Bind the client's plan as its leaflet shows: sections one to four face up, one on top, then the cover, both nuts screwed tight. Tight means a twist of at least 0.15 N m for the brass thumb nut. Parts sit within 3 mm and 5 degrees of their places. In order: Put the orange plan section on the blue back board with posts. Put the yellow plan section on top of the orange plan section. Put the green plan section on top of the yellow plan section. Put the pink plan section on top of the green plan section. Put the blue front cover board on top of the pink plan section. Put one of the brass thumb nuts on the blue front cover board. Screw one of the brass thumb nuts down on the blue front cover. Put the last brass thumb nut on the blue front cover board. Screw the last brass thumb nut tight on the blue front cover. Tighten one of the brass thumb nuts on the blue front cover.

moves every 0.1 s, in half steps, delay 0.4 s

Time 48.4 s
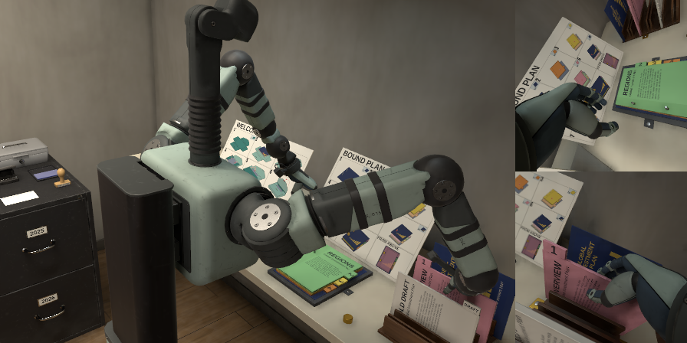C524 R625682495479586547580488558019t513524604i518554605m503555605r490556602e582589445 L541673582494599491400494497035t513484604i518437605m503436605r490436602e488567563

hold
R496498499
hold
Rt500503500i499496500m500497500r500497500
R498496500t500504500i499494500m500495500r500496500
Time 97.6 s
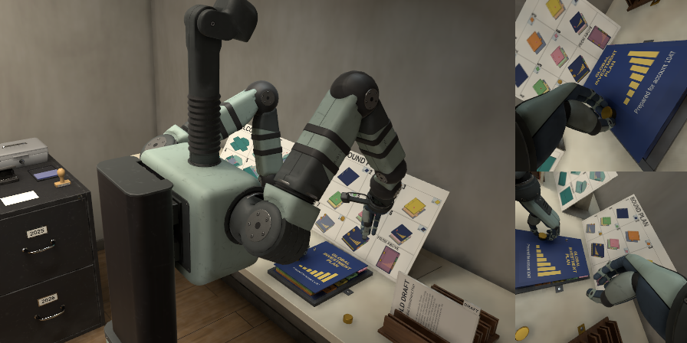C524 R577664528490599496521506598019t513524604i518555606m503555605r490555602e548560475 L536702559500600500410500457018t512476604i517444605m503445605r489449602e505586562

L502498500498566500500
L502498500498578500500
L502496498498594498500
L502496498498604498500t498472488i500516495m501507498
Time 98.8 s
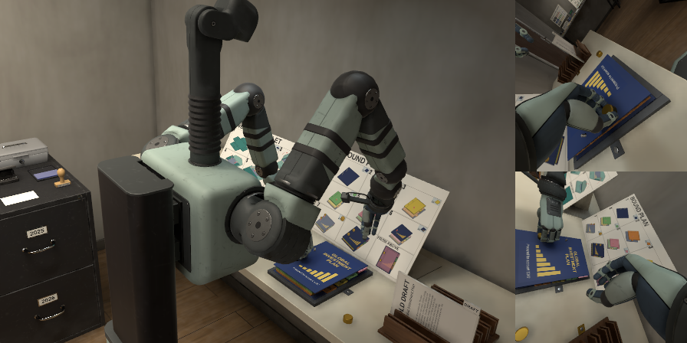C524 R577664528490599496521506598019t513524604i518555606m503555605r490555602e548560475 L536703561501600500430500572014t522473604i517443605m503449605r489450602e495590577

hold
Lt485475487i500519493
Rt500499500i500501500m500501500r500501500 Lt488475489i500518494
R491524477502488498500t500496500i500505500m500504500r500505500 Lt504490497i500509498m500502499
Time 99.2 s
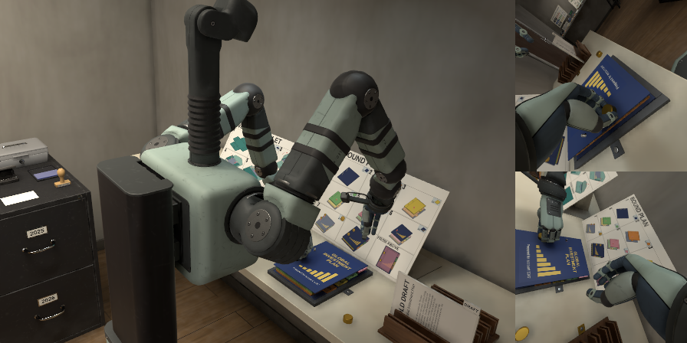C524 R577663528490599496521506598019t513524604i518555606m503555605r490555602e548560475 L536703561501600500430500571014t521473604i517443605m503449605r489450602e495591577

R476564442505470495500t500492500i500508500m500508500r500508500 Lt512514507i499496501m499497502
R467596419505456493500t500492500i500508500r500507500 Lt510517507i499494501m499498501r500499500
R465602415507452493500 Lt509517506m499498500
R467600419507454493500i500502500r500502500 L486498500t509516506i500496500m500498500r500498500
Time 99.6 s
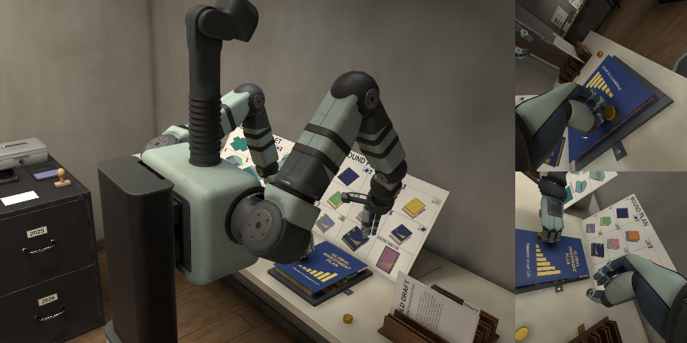C524 R577665526491599496518506598021t513523604i518556606m503556605r489557602e549560475 L537702560501600500430501572000t505456596i518448604m504450604r489450602e496591577

R468600423507458493500 L484492500t509517506i500497500m500497500r500497500
R473592444505468495500 L479474509499494504500t510523505i500494500m500494500r500494500
R486582472503482496500 L476452527500486502500t509527503i501492500m500490500r500490500
R495558491 L471436553497474504500t501515501i501494500r500490500
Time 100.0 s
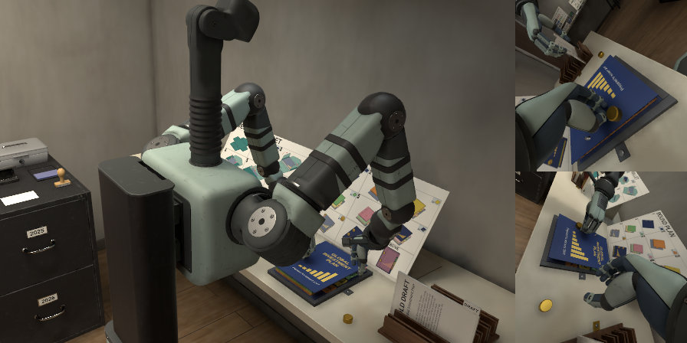C524 R571686510497600498487501599036t513515604i518564606m503563605r489564602e565573473 L538701560502600500430501572003t508461599i517442605m503447604r489449602e495590577

R498528498 L459430577497460506500t496505501i501498500
L449428592495450505500t494498500i500501500
L447428594495448505500i500503500
L447428596495448507500t498498500i500502500
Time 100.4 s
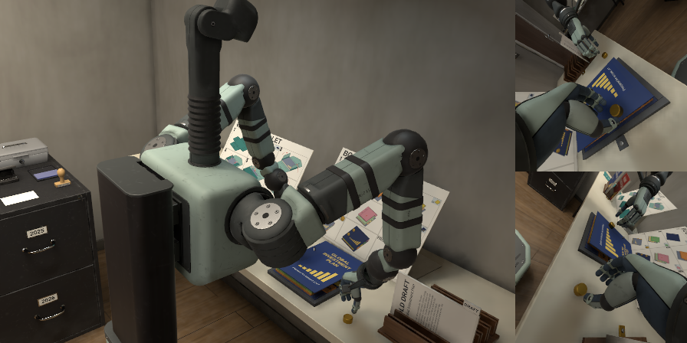C524 R567704502500600500472500596036t513515604i518564606m503563605r489564602e575589473 L533692566500600500424500565039t519487604i517434605m503438605r489439602e489582578

L449430594497450508500
L451430596497448508500
L451432594495450507500
L462448570497462504500
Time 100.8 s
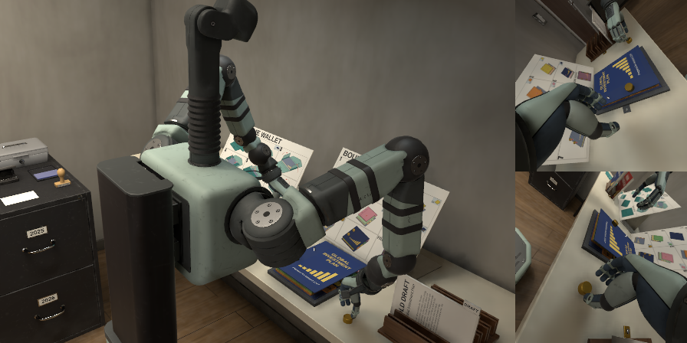C524 R567704502500600500472500596036t513515604i518564606m503563605r489564602e576590473 L523678586496600496406498533037t513486604i518436605m503437605r489436602e471570579

L480474532500482502500
L495492505
hold
hold
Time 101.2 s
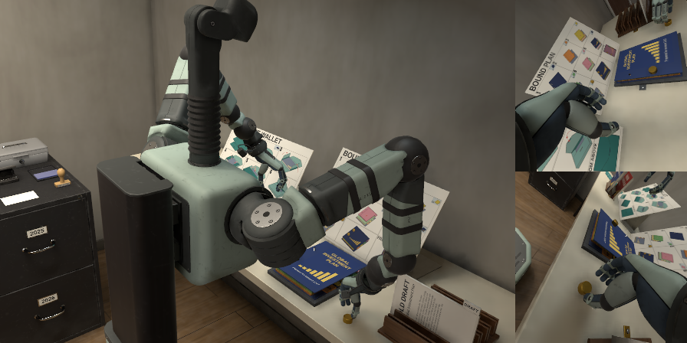C524 R567704502500600500472500596036t513515604i518564606m503563605r489564602e576590473 L513664604495599491400494500036t513485604i518436605m503437605r489436602e458563577

hold
hold
hold
hold
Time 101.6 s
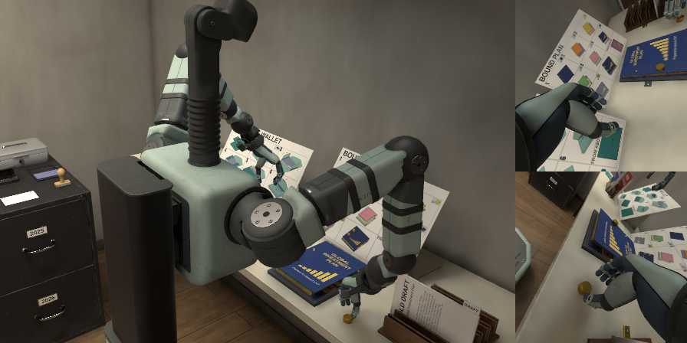C524 R568704502500600500472500596036t513515604i518564606m503563605r489564602e576590473 L513663605494599491400494498036t513485604i518436605m503437605r489436602e458563576

hold
L500500498
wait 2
R498502498
R498518500
R498536502
R498540502
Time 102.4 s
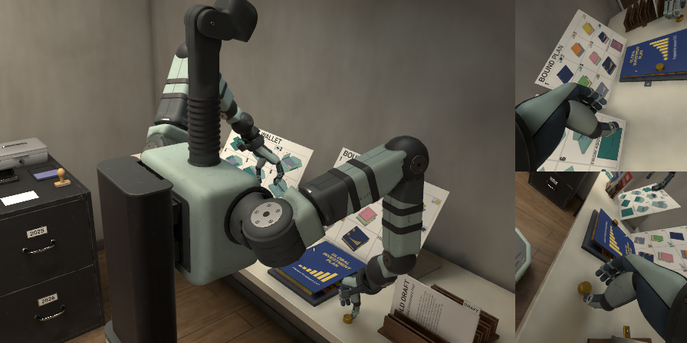C524 R567704502500600500472500596036t513515604i518564606m503563605r489564602e576590473 L513664605494599491400494498036t513485604i518436605m503437605r489436602e458563576

R498534500
R498520498
R501510496
R501510496
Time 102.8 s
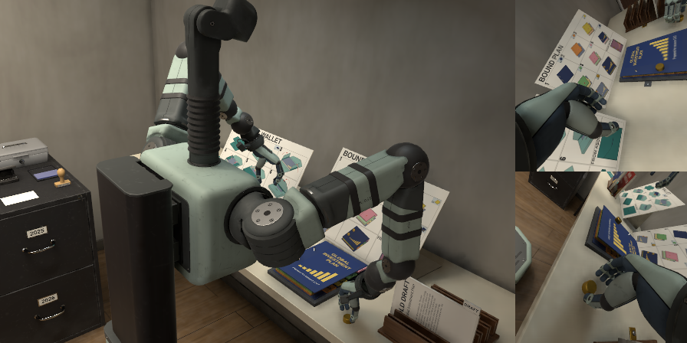C524 R567710502500600500472500596036t513515604i518564606m503563605r489564602e577596474 L513664605494599491400494498036t513485604i518436605m503437605r489436602e458563576

hold
Rt500502500i500499500m500499500r500498500
R499504494t500505500i500495500m500495500r500494500
R499498492t500509500i500492500m500492500r500491500
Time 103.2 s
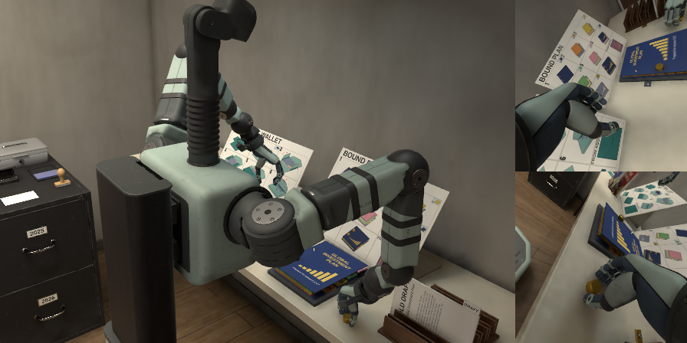C524 R567712503500600501472500596036t513515604i518562605m503563605r489564602e578598474 L513664605494599491400494498036t513485604i518436605m503437605r489436602e458563577

R499496492t500512500i500488500m500490500r500490500
Rt500511500i500490500m500490500r500495500
Rt500503500i500499500m500496500r500494500
Ri500497499m500500499
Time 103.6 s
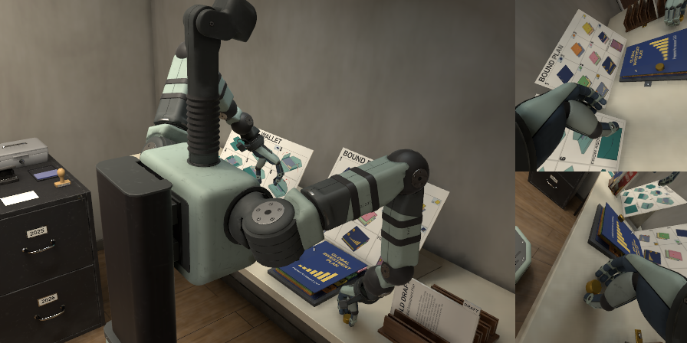C524 R567712503500600500472500596028t513518604i518559605m503559605r489559602e578597474 L513664605494599491400494498036t513485604i518436605m503437605r489436602e458563577

Rt501509497i499494498m500500499
Rt502516495i499491497m500497498
hold
R498494498t501515495i500489496m500494498r500498500
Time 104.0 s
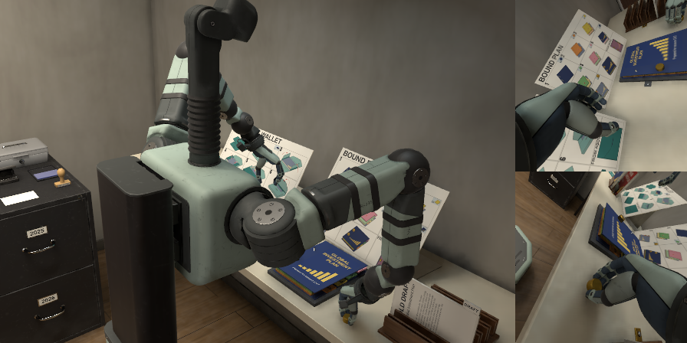C524 R567711502500600500472500596020t512522605i518555606m503554606r489551602e578597474 L513664605494599491400494498036t513485604i518436605m503437605r489436602e458563576

R498472498t501514496
R498450502i499489497
R496438518t502515496
R489440539500502500500
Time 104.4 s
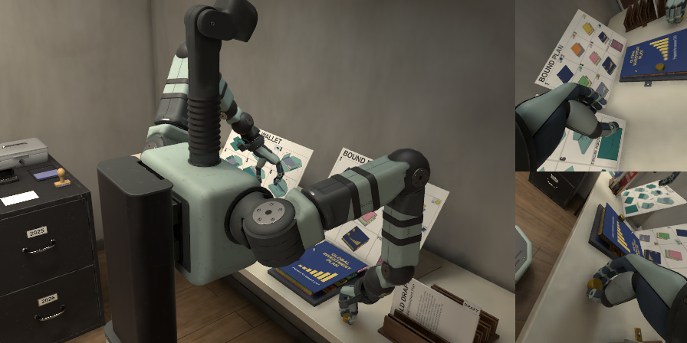C524 R567711502500600500472500596018t513524604i518554605m503554605r489549602e578597474 L513664605494599491400494498036t513485604i518436605m503437605r489436602e458563576

R480454574500504500500 L498498498
R474472603500506500500
R470480617500508500500
R470480617500508500500
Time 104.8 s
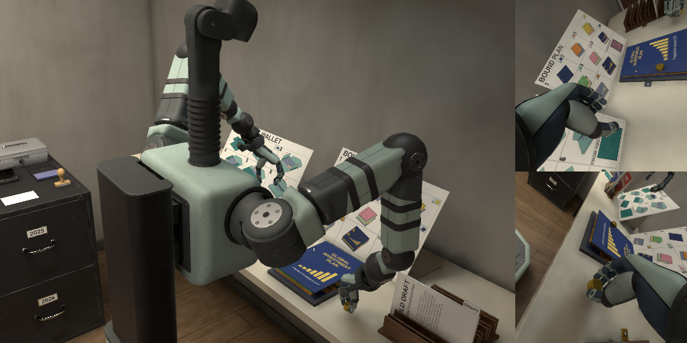C524 R566700506500600500472500596018t513524604i517554606m503554605r489548602e573586474 L513663605494599491400494498036t513485604i518436605m503437605r489436602e458563576

R470480617500508500500
R470482617500508500500
R470482617500508500500
R470482617502508500500e475520533
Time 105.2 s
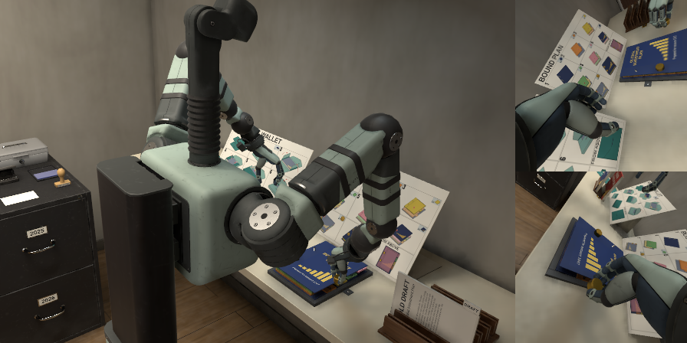C524 R561695529500600500477500597018t513524604i517554606m503554605r489548602e562582487 L513664605494599491400494498036t513485604i518436605m503437605r489436602e458563576

R470482615502508498500e497530520
R476486606502508498500e507542519
R482510572502506500500e505548523
R489530539e507552521
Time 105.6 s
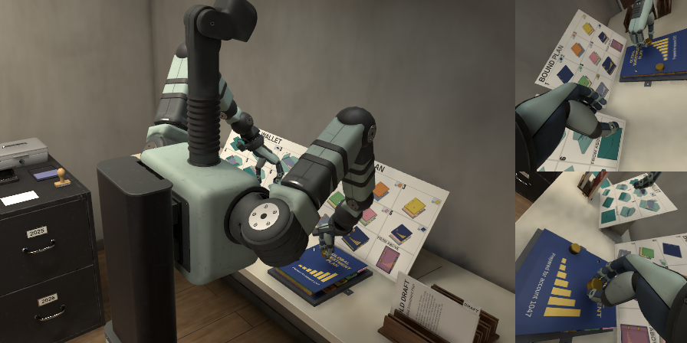C524 R555691555500600499482501598018t513524604i517554606m503554605r489548602e553584496 L513664605494599491400494498036t513485604i518436605m503437605r489436602e458563576

R494528513500502500500e507536511
Rt500515496
hold
hold
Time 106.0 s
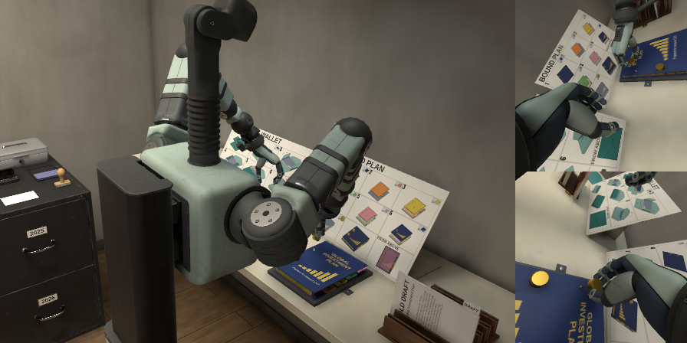C524 R552693572500600500486500599018t513524604i517554606m503554605r489548602e554592500 L513663605494599491400494498036t513485604i518436605m503437605r489436602e458563576

hold
hold
hold
hold
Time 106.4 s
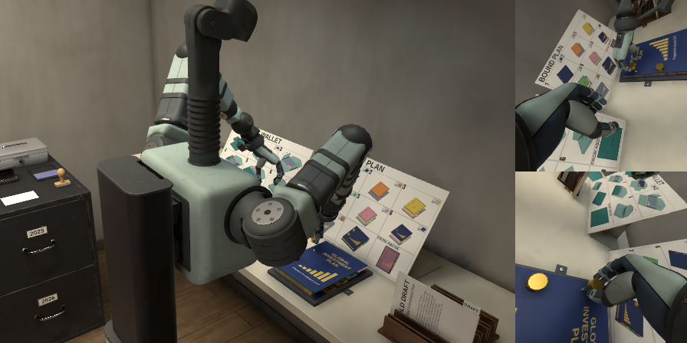C524 R551695572500600500487500599018t511524604i517554606m503554605r489548602e555594501 L513663605494599491400494498036t513485604i518436605m503437605r489436602e458563576

R500510498
R500522498
R498524498
R499518496t503515495
R501514496
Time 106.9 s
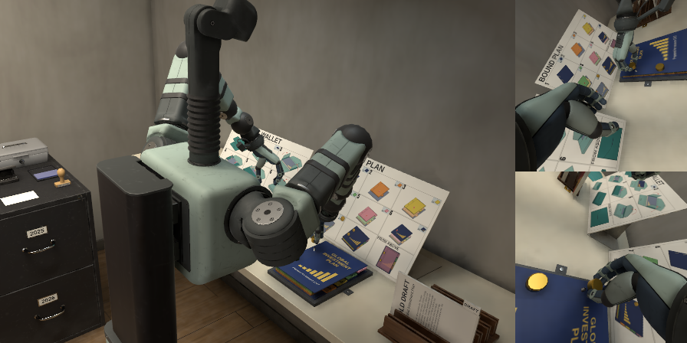C524 R552695572500600500487500599018t511524604i517554606m503554605r489548602e555595501 L513664605494599491400494498036t513485604i518436605m503437605r489436602e458563576

R501512496
R500510498
R498510498
R498506498
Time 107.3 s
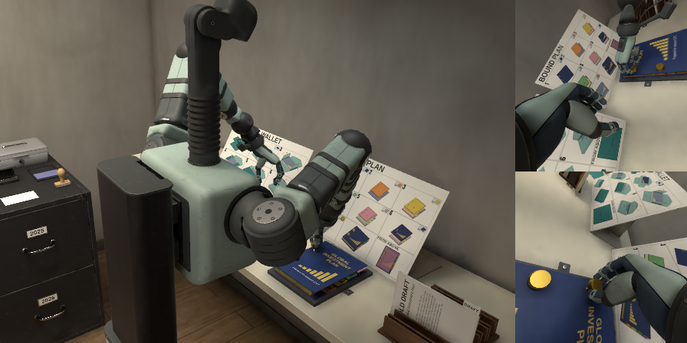C524 R552700572500600499487501599018t512524604i517554606m503554605r489548602e555598502 L513664605494599491400494498036t513485604i518436605m503437605r489436602e458563576

R498504498500504500500
R500502498500528500500e506506497
R500502498500556500500t501516495m501497499e504506499
R500502498500570500500e502514502
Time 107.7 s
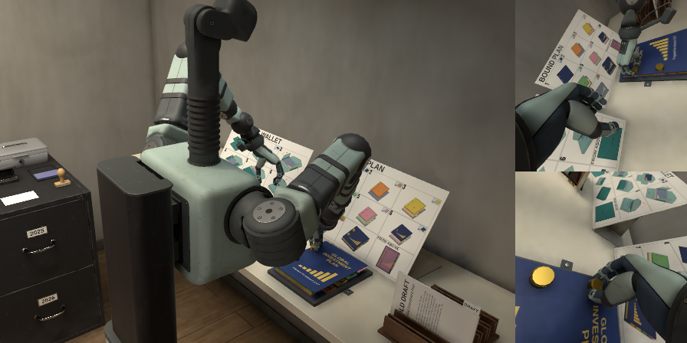C524 R552702572500600500487500599018t513523604i517553605m503553605r489548602e555600502 L513663605494599491400494498036t513485604i518436605m503437605r489436602e458563576

R498502498500572498500e488518513
R500500498500574498500e488532516
R500500498500570500500e485542520
R500500498500544500500
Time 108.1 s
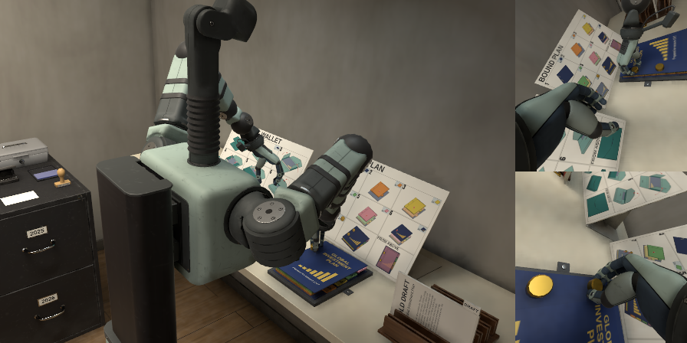C524 R552702572500600500513500599018t512523604i517553605m503553605r489548602e556600502 L513663605494599491400494498036t513485604i518436605m503437605r489436602e458563576

R500500498500518500500
Rt505516496i500491497
hold
Rt504512497i500493498
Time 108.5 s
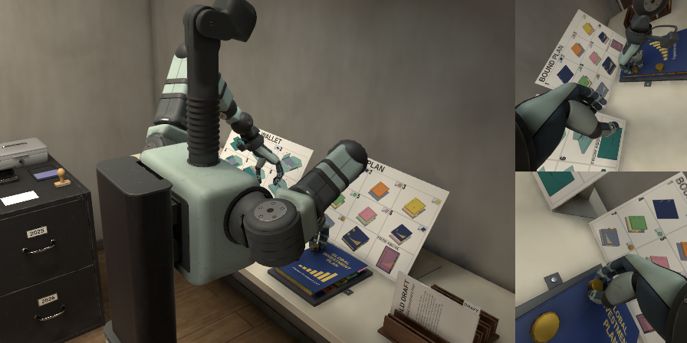C524 R552702573500600500558500582018t510523604i517553605m503554605r489548602e553606505 L513664605494599491400494498036t513485604i518436605m503437605r489436602e458563576

Rt501504499i499498500m500499500
Rt499500500i499500500m500501500
Rt499500500i499501500r500501500
R499502496498500500500t500500499m500501500r500502500
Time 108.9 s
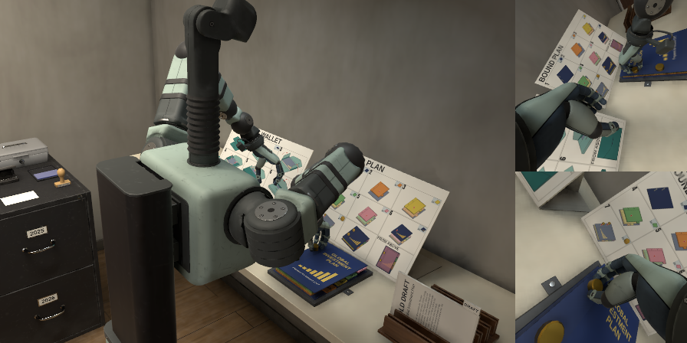C524 R552702572500600500561500580018t511523604i518552605m503554605r489548602e553606505 L513663605494599491400494498036t513485604i518436605m503437605r489436602e458563576

Rt500500499i500501500m500502500
Rt500498500i500502500m500503500r500503500
R501498496t500498500i500502500
Rm500501500
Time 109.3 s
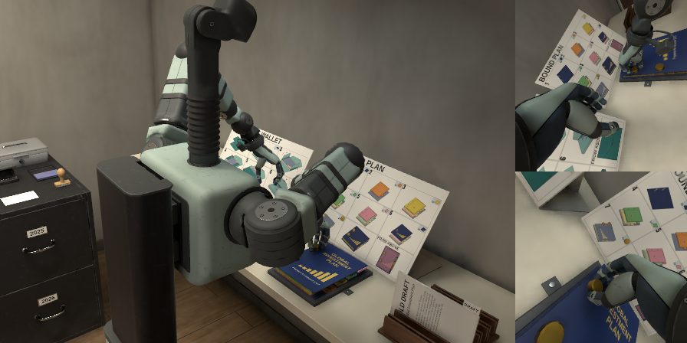C524 R552702573500600500561500580021t510521604i517554606m503555605r489549602e553606505 L513664605494599491400494498036t513485604i518436605m503437605r489436602e458563576

Rt500501500
R501498496t501501500i500502499r500503500
R501496494t502501500r500506500
R498496498i500501500r500506500
R487498518502498500500e495518505
R475498539502494500500e488534513
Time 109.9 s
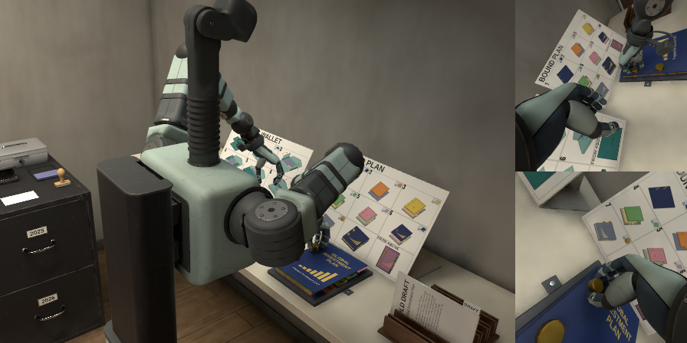C524 R552703572500600499561501580025t510520604i517557606m503558605r489552602e553606505 L513663605494599491400494498036t513485604i518436605m503437605r489436602e458563576

R462498529500492500500t501501501e488534513
R458498500500492500500e499522504
R472498472500494500500e518508488
R500496454502494500500e533490478
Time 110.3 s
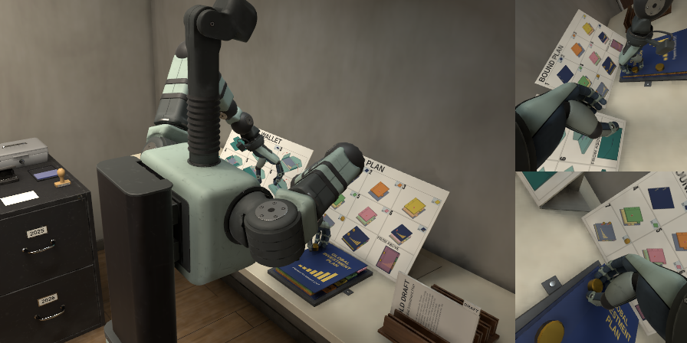C524 R550702575500600500560500580025t512520604i517558605m503557605r489558602e552609506 L513663605494599491400494498036t513485604i518436605m503437605r489436602e458563576

R533496450502492500500e545480468
R559500452498494498500e550486460
R567502469498494498500r499489498e541494467
R562502486498494500500m499491498r500491498
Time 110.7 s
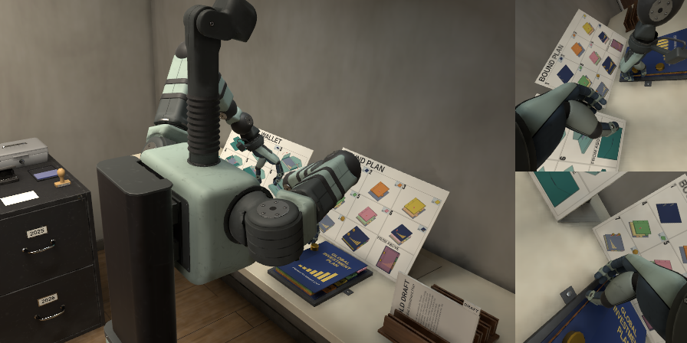C524 R543702575500600500555500583024t512521605i517558605m503557605r490560603e555611505 L513664605494599491400494498036t513485604i518436605m503437605r489436602e458563576

R532500514498494500500m500494499r500498499
R495500538500494500500m500499500r500501500
R460500545500494500500
R441498536500494500500
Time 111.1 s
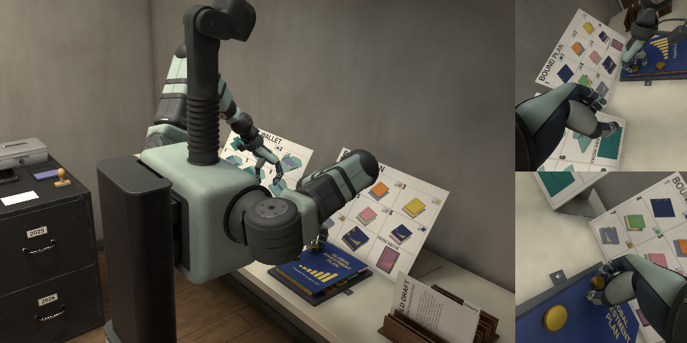C524 R554702569500600500550500587028t512521605i518563606m503560606r490558602e563608498 L513664606494599491400494498036t513485604i518436605m503437605r489436602e458562576

R433496517502494500500t506505499
R449498491502494500500t506508499
R479498465500492500500t502502500
R508498453500492500500
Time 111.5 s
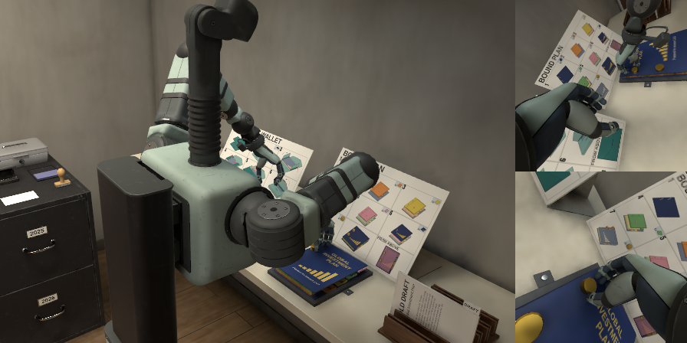C524 R552703575500600499546501589032t506513605i517558606m504557605r490558602e557610503 L513663605494599491400494498036t513485604i518436605m503437605r489436602e458563576

R540498455502494500500t499500500
R564500462500494500500t499500500e548494460
R571500479498494498500r499489498e539504467
R563502496498494498500m499492498r500491499e521508483
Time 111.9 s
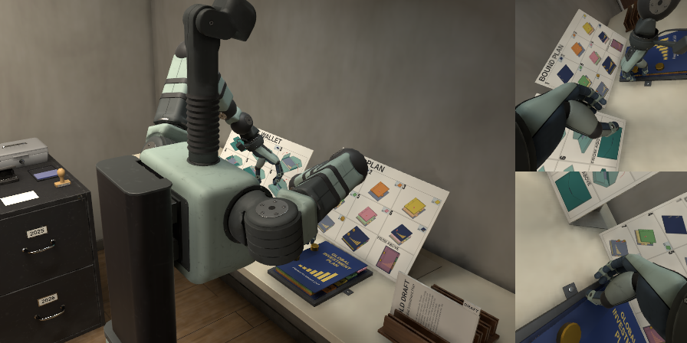C524 R543702573500600500541500591024t513521605i517558606m504557605r490560602e558608502 L513664605494599491400494498036t513485604i518436605m503437605r489436602e458563576

R528502518498494500500i499494499m499495499r500498500
R489498539500494500500m500499500r500501500
R454500538500494500500
R436500528500494500500r500501500
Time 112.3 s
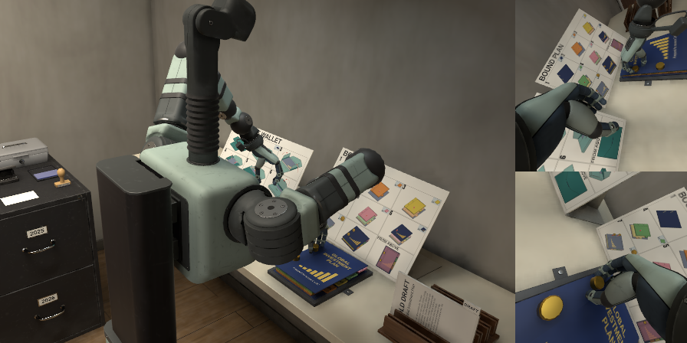C524 R554702569500600500536500593028t513521605i518562606m504560606r490558602e565607496 L513664605494599491400494498036t513485604i518436605m503437605r489436602e458563576

R430496507502492502500t507506500
R448496485502494500500t507509499
R481498461500494500500t502503500
R514498454500492500500
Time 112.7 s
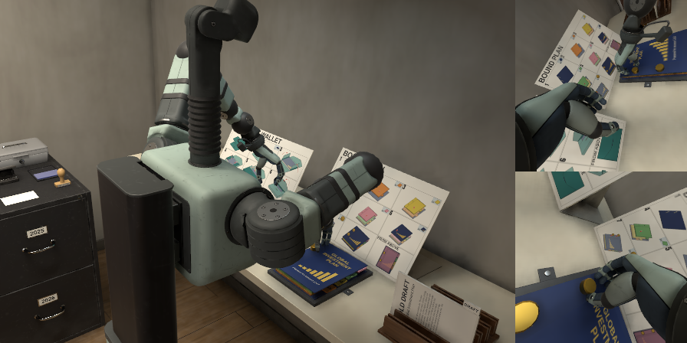C524 R552703575500600499532501595032t506513605i517557605m504558605r490558602e559609501 L513663605494599491400494498036t513485604i518436605m503437605r489436602e458563576

R548498462500492500500t499499500
R570500473500494498500
R574500492500496498500r499489498
R562502506498496500500m499492498r500492499
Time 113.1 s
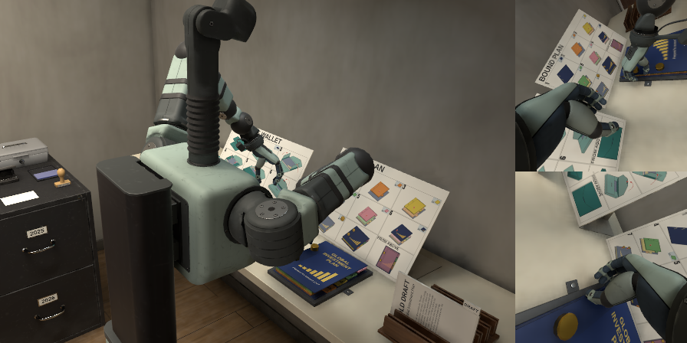C524 R543702572500600500527500596023t514522605i517557605m504558605r490560602e561607500 L513664605494599491400494498036t513485604i518436605m503437605r489436602e458563576

R525502524498494500500m499495498r500498500e495520509
R483500536500492500500m499499500r500501500
R447498531500494500500
R429498517500494500500r500501500
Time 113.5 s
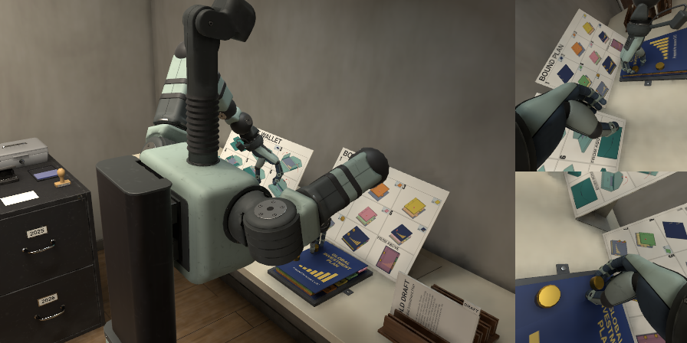C524 R555702570500600500522500598027t513521605i518561606m504560606r490558602e566606495 L513664605494599491400494498036t513485604i518436605m503437605r489436602e458563576

R428496494502492500500t506506500
R451496477502492500500t506509500
R487498460502494500500t502503500
R522498459500494500500
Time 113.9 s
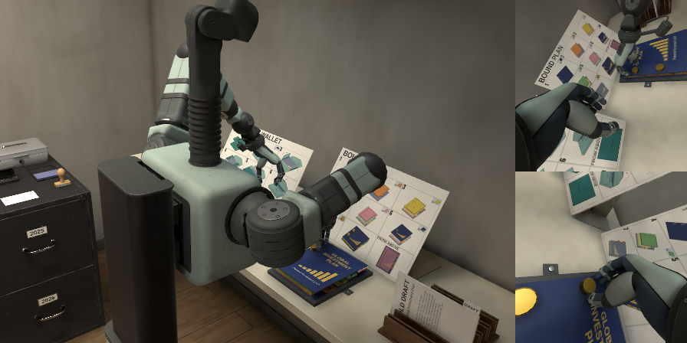C524 R552703575500600499517501599032t506513605i517557605m503558606r490558602e561608499 L513663605494599491400494498036t513485604i518436605m503437605r489436602e458563576

R553498469500492500500t499499500
R573502484498492500500
R573506500498494500500r499492499
R554504515498496500500m500492498
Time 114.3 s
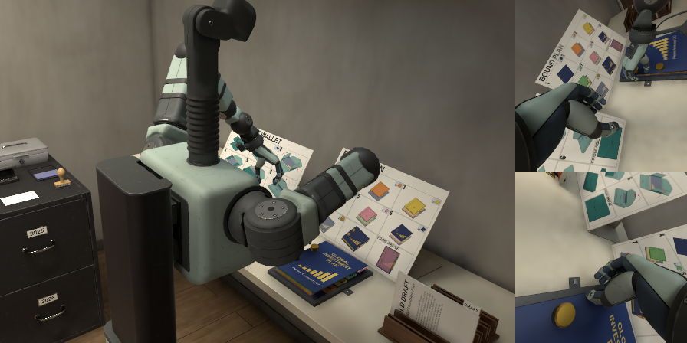C524 R543702571500600500512500599024t513521605i517557605m503558606r490559602e563606497 L513664605494599491400494498036t513485604i518436605m503437605r489436602e458563576

R519502527500496500500r500499500
R477498533500494500500
R445498521500492500500
R429496504500492500500
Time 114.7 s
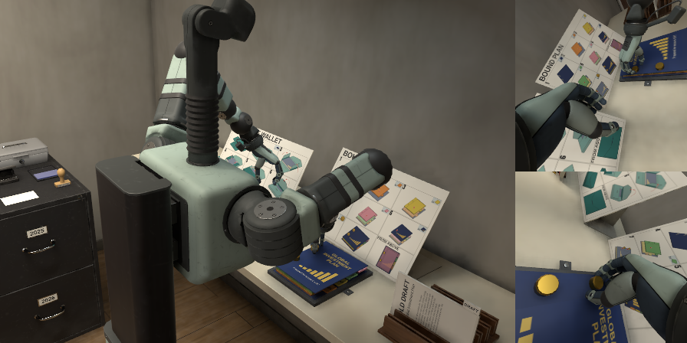C524 R555702570500600500505500600027t513521605i518562606m503559606r490558602e567607494 L513664605494599491400494498036t513485604i518436605m503437605r489436602e458563576

R429496484502492500500t506506500
R454496469502494498500t506509499
R494498459500494500500t502503500
R523498463500494502500
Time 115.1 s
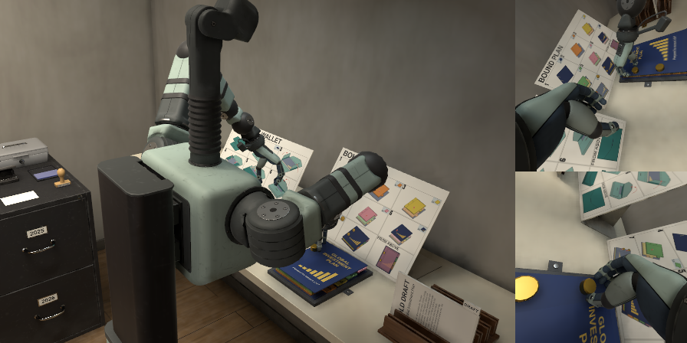C524 R551703575500600499501501600032t506513605i517557605m504557605r490558602e562607498 L513664605494599491400494498036t513485604i518436605m503437605r489436602e458563576

R524498475t499499500
hold
R509504491r499494499
Rr499493499
